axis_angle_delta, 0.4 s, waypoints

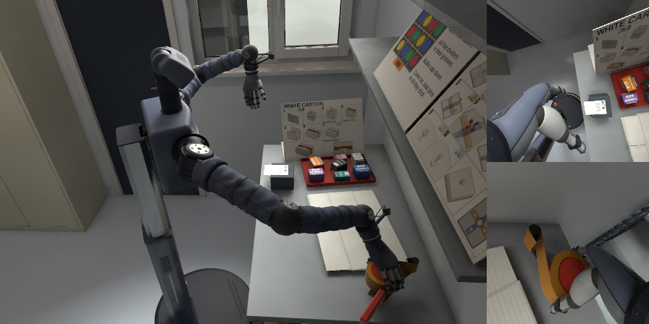R 576 -557 79, 0 1 -100, 25 -97 -1, 96, tips 15 -11 123, 22 113 121, 4 108 125, -12 105 122, -28 99 105. L 470 261 379, 4 -67 -75, 4 -75 67, 96, tips 15 12 123, 21 -106 124, 4 -106 125, -13 -107 122, -28 -104 102. Base. Camera -38 -1146 1095, 22 79 -57, 94 -32 -8

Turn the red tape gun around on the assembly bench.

right position: 0.5 0.0 0.2; rotation: -0.03 0.03 -1.00 9.0; gripper: 9.0; thumb: -0.3 2.8 0.1; index: -0.2 -3.7 0.7; middle: 0.1 -2.3 0.0; ring: 0.1 -0.8 0.2; little: 0.0 0.1 0.0
left position: -0.1 0.1 0.0; rotation: -0.13 0.35 -0.93 0.1; thumb: 0.0 0.0 0.0
